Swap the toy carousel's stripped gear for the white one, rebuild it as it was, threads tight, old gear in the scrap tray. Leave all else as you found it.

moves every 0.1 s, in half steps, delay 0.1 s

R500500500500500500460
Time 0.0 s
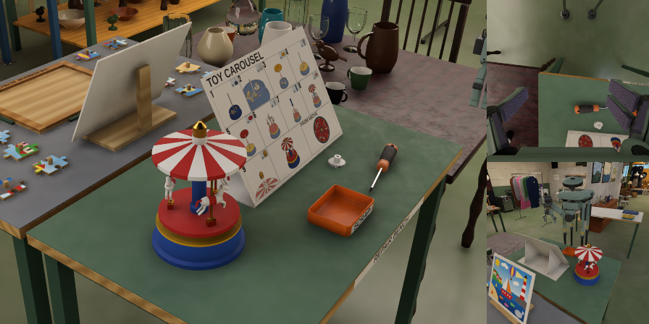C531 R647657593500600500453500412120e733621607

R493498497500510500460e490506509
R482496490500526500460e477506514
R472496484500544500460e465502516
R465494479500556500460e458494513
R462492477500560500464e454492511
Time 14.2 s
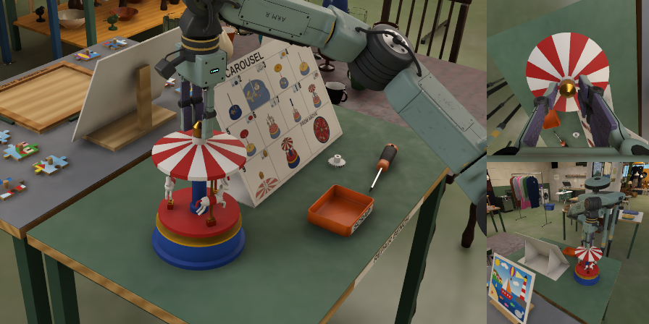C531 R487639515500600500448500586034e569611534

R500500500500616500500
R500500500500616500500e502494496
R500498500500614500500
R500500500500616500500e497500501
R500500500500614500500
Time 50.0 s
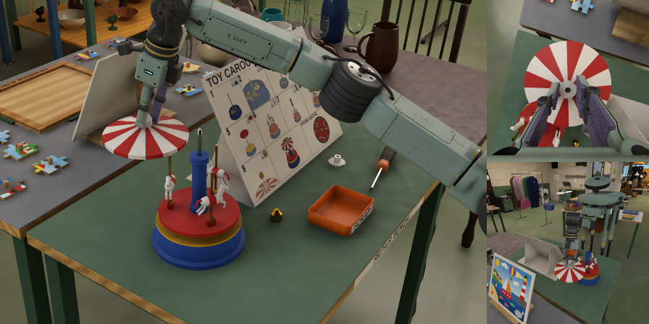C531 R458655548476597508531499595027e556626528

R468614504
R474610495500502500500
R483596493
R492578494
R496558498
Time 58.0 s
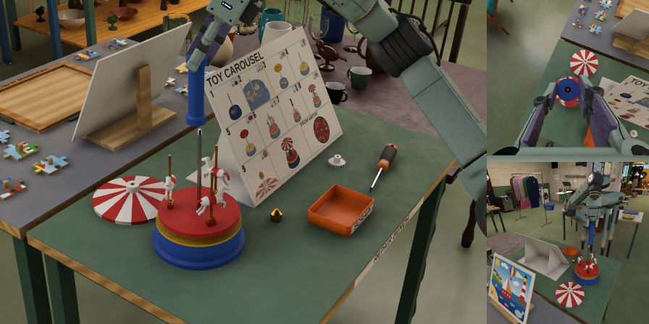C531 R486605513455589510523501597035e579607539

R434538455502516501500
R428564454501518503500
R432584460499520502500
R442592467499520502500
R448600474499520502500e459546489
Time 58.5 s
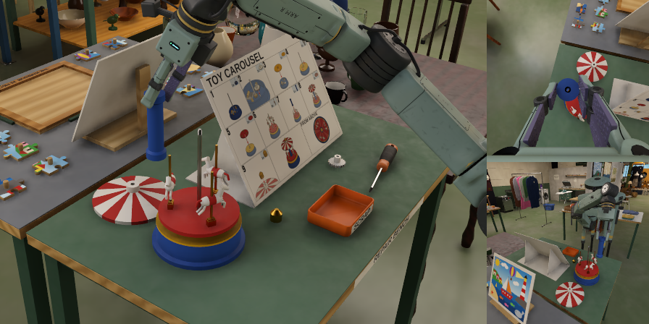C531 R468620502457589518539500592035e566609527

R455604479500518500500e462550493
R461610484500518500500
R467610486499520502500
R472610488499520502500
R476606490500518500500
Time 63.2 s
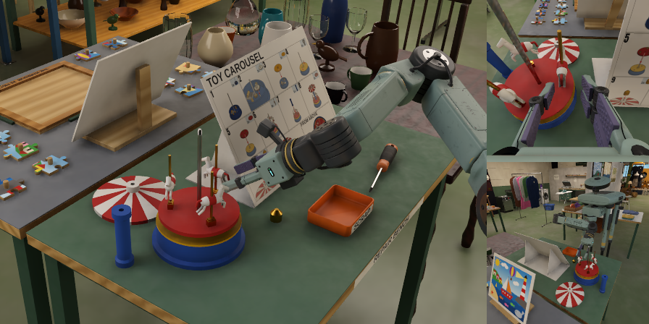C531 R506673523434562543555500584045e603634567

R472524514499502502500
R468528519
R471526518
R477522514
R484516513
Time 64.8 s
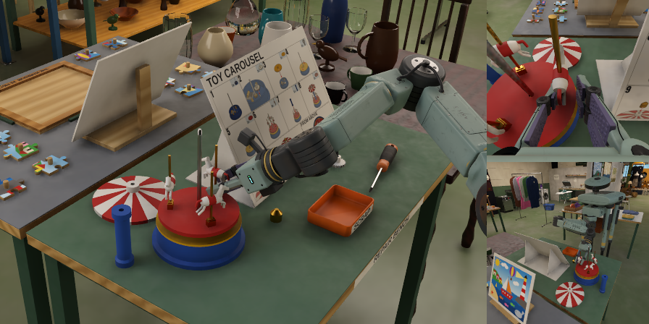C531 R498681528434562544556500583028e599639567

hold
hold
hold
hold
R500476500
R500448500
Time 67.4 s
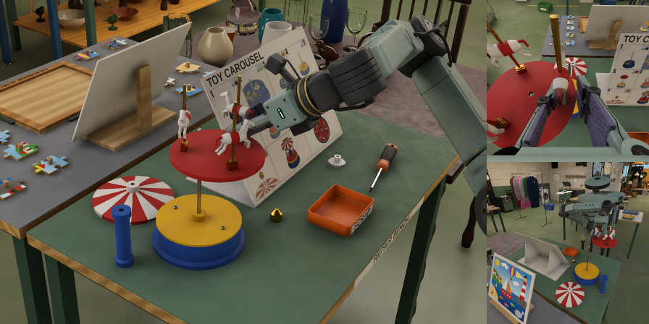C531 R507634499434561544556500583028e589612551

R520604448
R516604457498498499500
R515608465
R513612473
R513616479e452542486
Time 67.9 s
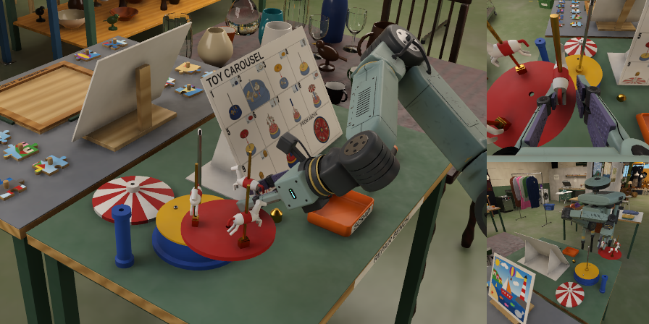C531 R513662485434561544555500583028e577616545

R512612488
R510598496
R506580500
R504560502
R502542501
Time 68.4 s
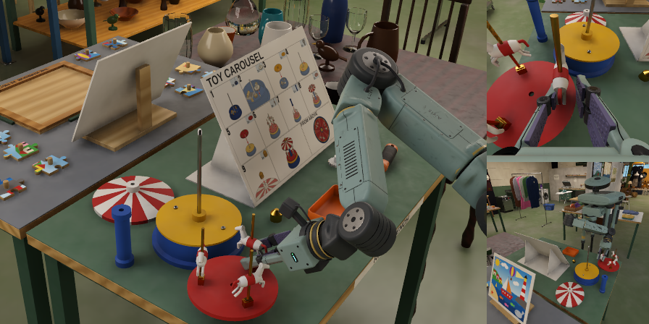C531 R515691483434561544555500583028e566627542

R500526500
R500518500
hold
hold
R502502501500500500517
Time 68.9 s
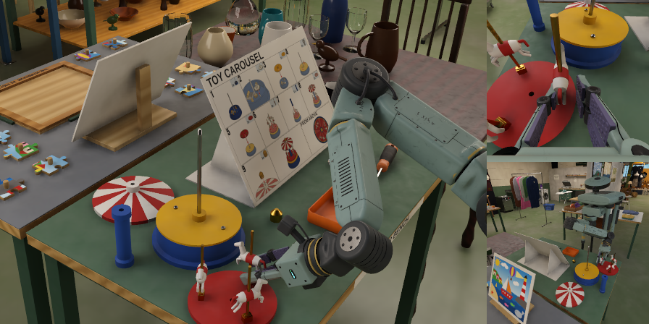C531 R515698483434562543555500583028e564631541

hold
R500500500
hold
hold
hold
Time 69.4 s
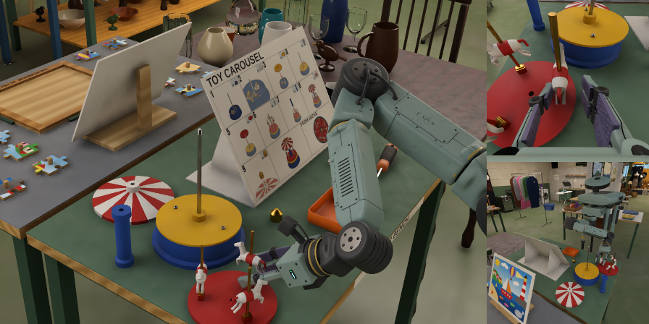C531 R515698483434562543555500583045e564631541

hold
hold
R515486491
R527474481
R536466476
R538466477500500500505
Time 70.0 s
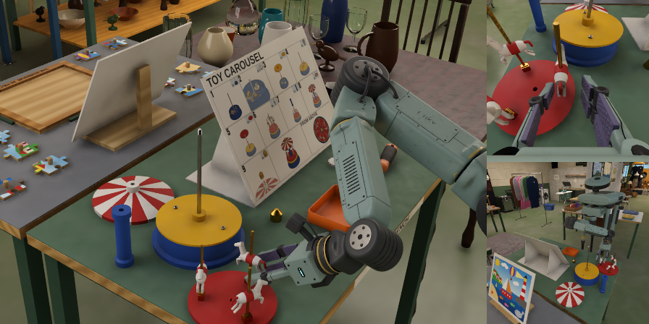C531 R519694480434561543555500584045e563630540

R542462477499502497500
R547458481496506494500
R550460499491514490500e514476502
R553466523487520484500e541460522
R554476553481528477500e564480555
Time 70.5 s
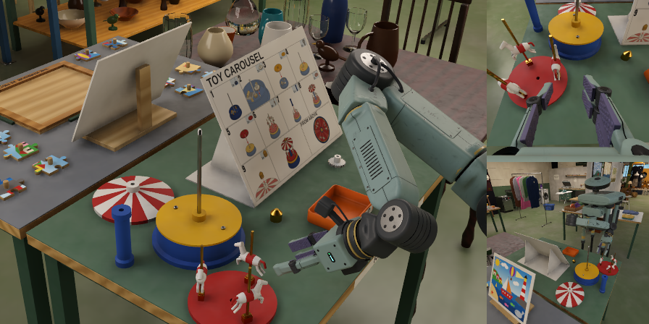C531 R532684477441567544561501580050e564625538

R558482579477536473500e584508583
R558490598474538474500e620506596
R559498603474536478500e634516593
R560500605475536481500e652514582
R558502605477534484500e656522563
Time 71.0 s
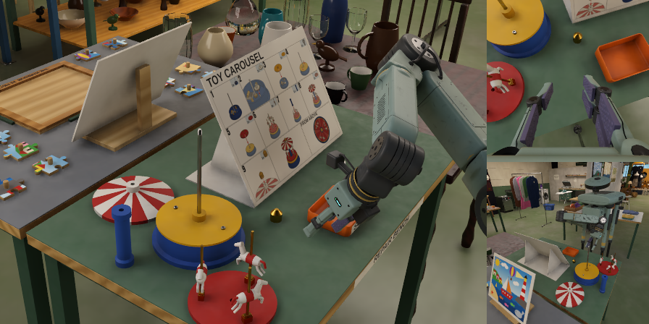C531 R548680500471587540582501557050e590625559

R558502605478532486500e665518546
R558504605477532488500e666522529
R558504600481530490500e657514508
R559504601482528492500e648520493
R559502601481528494500e642510477
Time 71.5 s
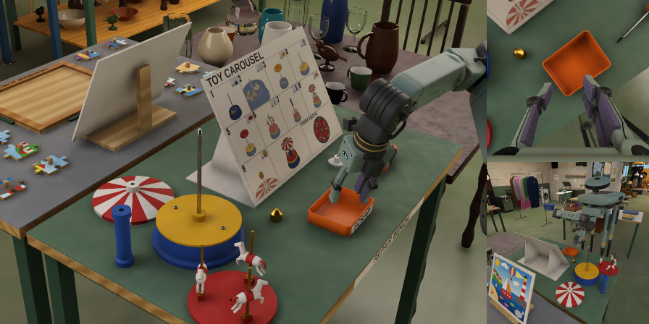C531 R566681531492597524596501528050e643632569

R558504600481528494500e624508470
R559504603483528495500e599526472
R559506603482528497500e588518467
R556506599481528499500e575498462
R556504599483528499500e558508470
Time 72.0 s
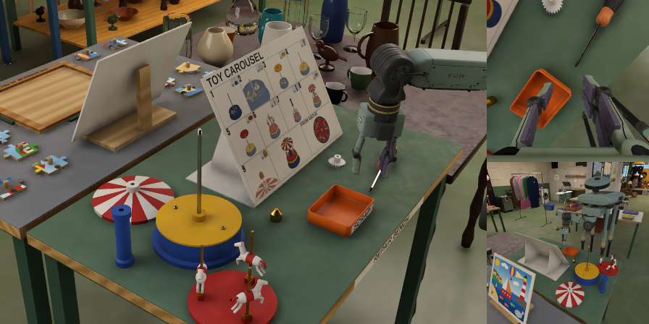C531 R580682556499600508600500504050e667635562

R557506602482530501500e543526481
R554508603480530500500e531508483
R551510606480530502500e520492484
R548508603481530505500
R539510592481530505500
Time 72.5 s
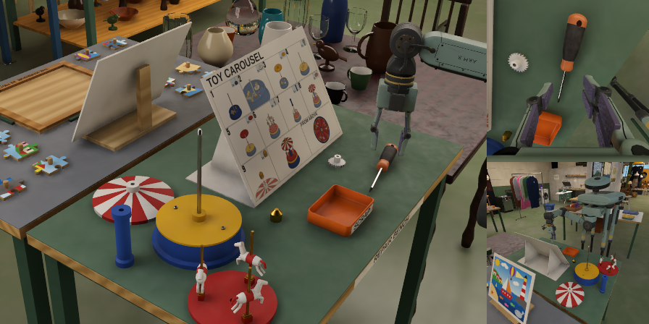C531 R595684585497599488597500476050e679637556

R529512581482526506500
R517512562488520503500
R509510536492514503500
R500504515
hold
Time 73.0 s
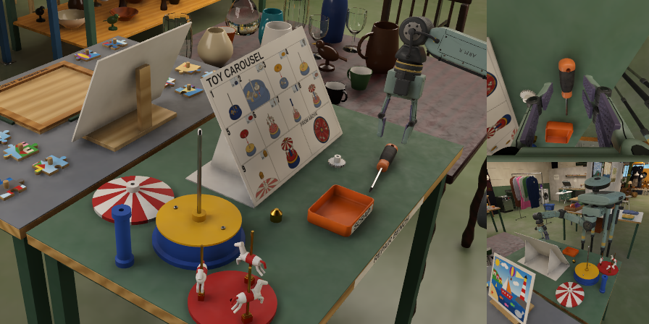C531 R602687602489596476591500458050e677642559

R498500499
hold
R498504499
R496518494
R493536491
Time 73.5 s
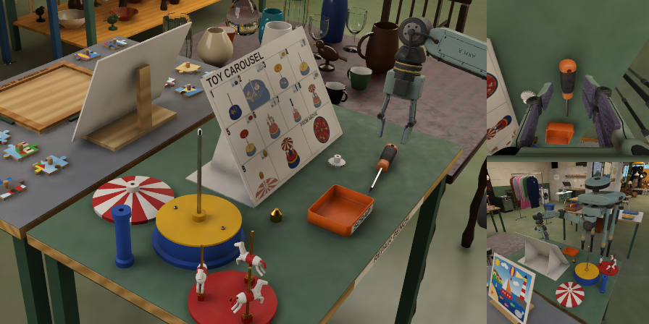C531 R601688601489597477591500458050e677642559

R494544489
R494542489
R495534491500502500500
R496526494
R499514497
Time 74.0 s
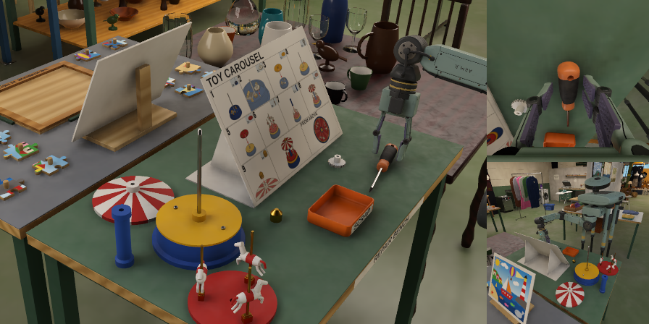C531 R600698599489597477590500457050e678647559

hold
hold
R500500500500500500476
hold
hold
hold
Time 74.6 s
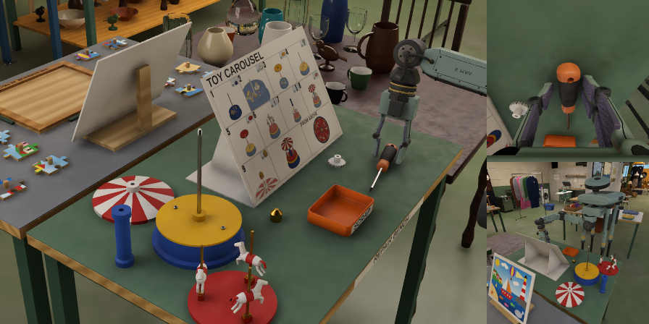C531 R600699598489597477590500457046e678648558

hold
hold
hold
hold
R500500500500500500490
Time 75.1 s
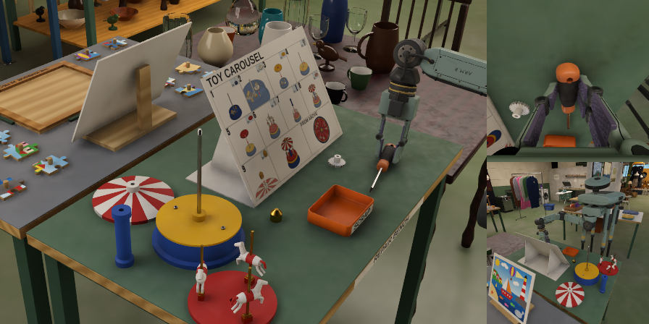C531 R600699598489597477590500457033e678648558

hold
hold
hold
hold
R500478500
R501454498501498498500
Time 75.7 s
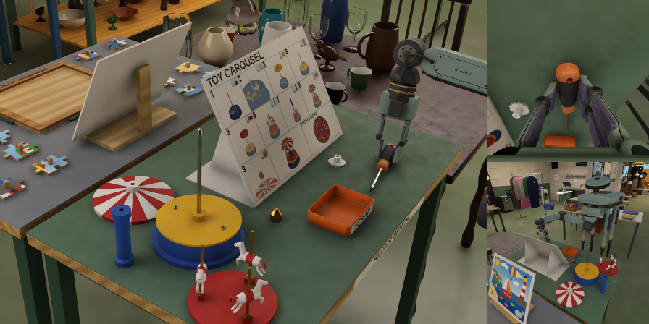C531 R600699598489597477590500457033e678648558

R501438498503492497500
R503434497508484497500
R502440496515470495500
R500448496523456492500
R492458499528448495500
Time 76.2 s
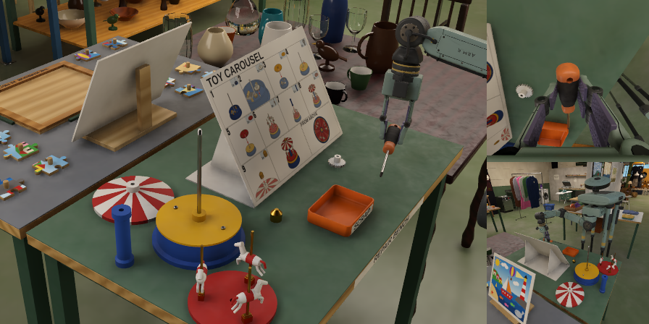C531 R600684598494598482595500469033e677639558

R485470500529448497500
R478478501528450501500
R469480502527448503500e502506501
R461482501528448505500e501510503
R452484500527448509500
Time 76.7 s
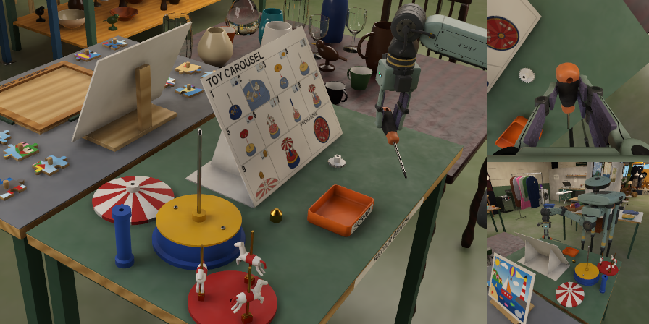C531 R595676598498600509598500518033e677634556

R441482495525446513500
R435482490522448514500
R427480482523448516500
R422478474522448520500
R418474463519448521500
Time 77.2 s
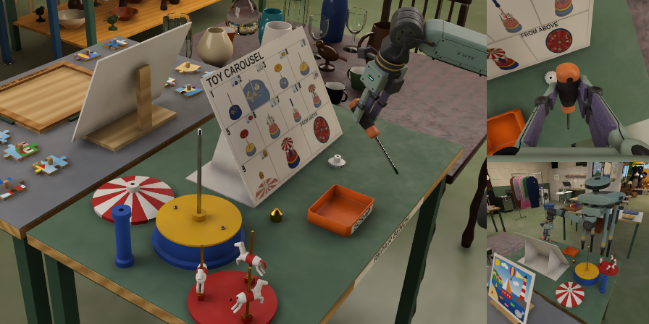C531 R578671596478594527577500563032e676639558

R415472454516448524500
R416470441515448526500
R418470431513450527500
R422470422509450530500
R426470412506450531500
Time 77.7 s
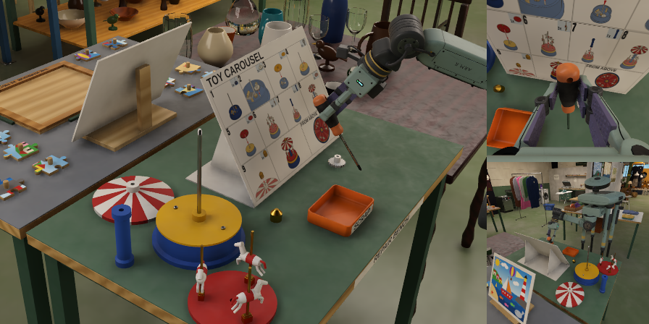C531 R556663581445581523538500593032e672649562

R431470401504450532500
R441470399502454531500
R448474398498454530500
R452478393496454529500
R458482389494454530500
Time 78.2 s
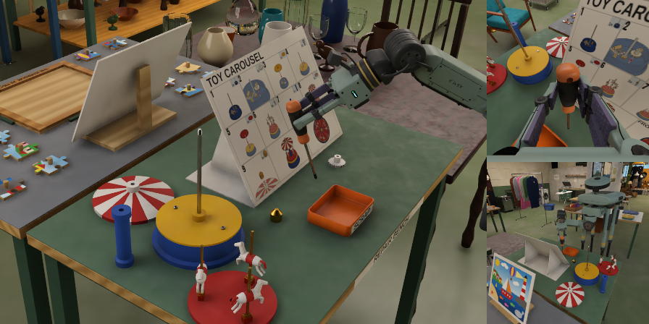C531 R538655555420560495493500600033e664664567

R464486385491454531500
R471496388488458528500
R478510402488464523500
R486522425490472518500
R492532451493482510500
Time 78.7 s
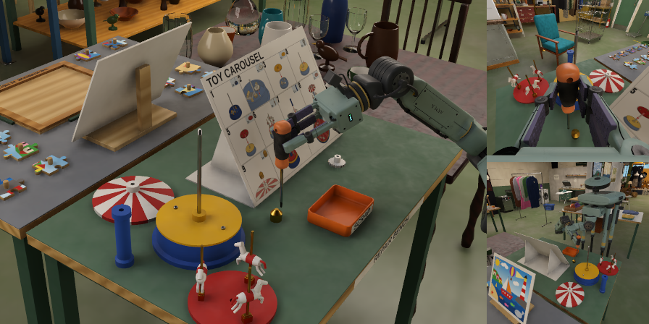C531 R528653525417537458455499589033e650684568

R497538475496490505500
R499538491
R500534500
R502528501
R502520501
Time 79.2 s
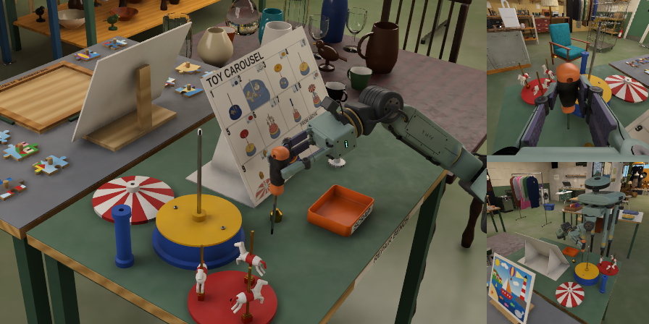C531 R527662518419530450447500585033e649697564

R500516500
R499512502
R497512501
hold
hold
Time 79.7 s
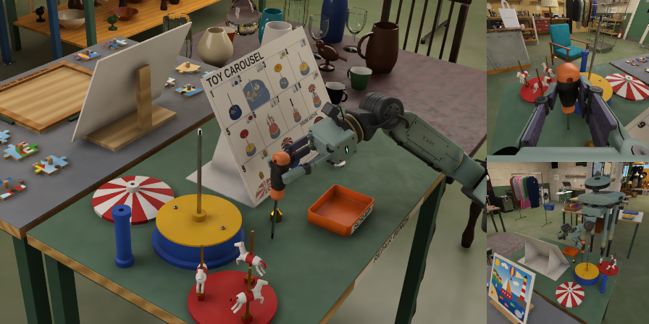C531 R528664519419529450447500585033e650699562

R497502501500500500500
hold
hold
R500502500
R500500500
hold
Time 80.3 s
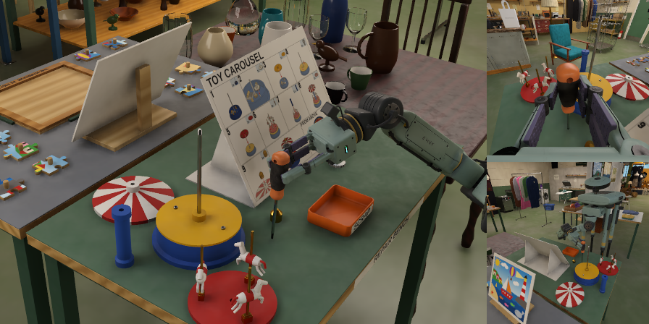C531 R528664519419529450447500585033e650699562

hold
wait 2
R500500500500500500505
hold
R498504499506500492500
R498508499514500478500
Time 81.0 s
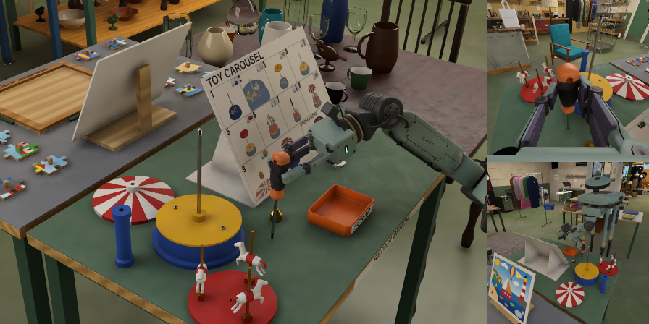C531 R528664519419529450447500585033e650699562

R498510499520500467500
R498510499523500466500
R496510498523500466500
R496510498521500465500
R496510498522500464500
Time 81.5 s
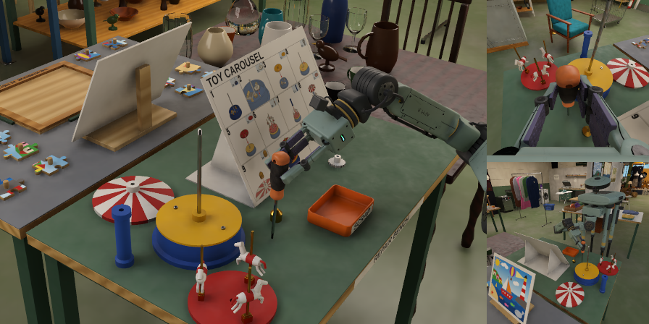C531 R527664518431558457447500585032e642671573

R496510498523500466500
R496510498523500466500
R496510498521502465500
R496510498523502466500
R498510499523500466500
